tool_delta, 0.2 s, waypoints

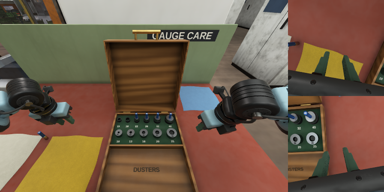R 235 366 231, -4 96 26, 99 -1 17, 34. L -346 401 283, -2 97 23, 99 0 13, 33. Base. Head 0 41. Camera 518, 0 66 75, 100 0 0

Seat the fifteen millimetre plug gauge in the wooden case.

R500500500 L499454500500499502500 B499500500
